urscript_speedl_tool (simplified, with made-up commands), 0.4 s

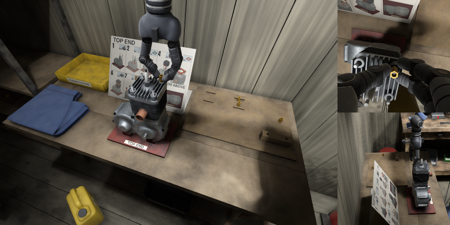R -24 305 451, 0 100 0, 97 0 -22, 8, tips 0 -16 177, 15 15 178, -15 15 178. Base. Camera 606, 0 74 68, 100 0 0

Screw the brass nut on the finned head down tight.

speedl(in_tool([-0.002, -0.001, -0.002, -0.01, -0.01, -0.15]), a=5)
rq_move(246)
set_thumb([0.000, -0.008, 0.000])
set_index([0.000, -0.013, 0.001])
set_middle([0.000, 0.008, 0.001])
set_base([0.000, 0.000, 0.000])
